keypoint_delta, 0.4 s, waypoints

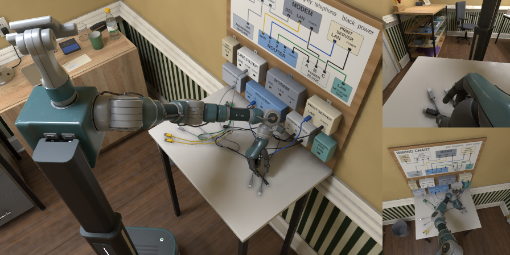R 195 1205 770, 26 82 -52, -90 0 -44, 12, tips 15 28 125, 15 66 126, 6 44 75, -10 41 65, -21 39 59. Base. Camera 1248, -6 76 65, 100 8 0

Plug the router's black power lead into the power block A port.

R513517480496499497504499501t500500500i500500500m500500500r500499501l501500500 B500500500
